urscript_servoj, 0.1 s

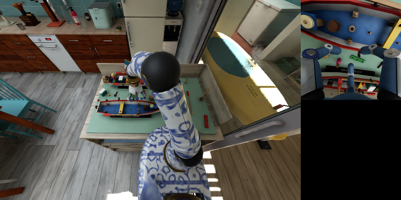R joints -44 28 -14 106 10 48 -46, 429 247 980, -2 1 -100, 33 94 0, 52, tips 0 -34 135, 29 17 134, -29 17 135. Torso joints 583. Base. Head 0 57. Camera 10 151 1594, 55 0 -84, 0 -100 0
servoj([-0.7749, 0.4866, -0.2458, 1.8474, 0.1788, 0.8436, -0.8015])
rq_move(162)
set_thumb([0.000, -0.034, 0.135])
set_index([0.029, 0.017, 0.134])
set_middle([-0.029, 0.017, 0.135])
set_torso([0.583])
set_base([0.000, 0.000, 0.0000])
set_head([-0.0025, 0.9930])

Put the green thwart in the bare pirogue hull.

servoj([-0.8327, 0.5743, -0.3333, 1.7129, 0.2646, 0.9106, -0.4441])
rq_move(163)
set_index([0.030, 0.017, 0.135])
set_middle([-0.029, 0.017, 0.134])
set_base([0.000, 0.000, 0.0001])
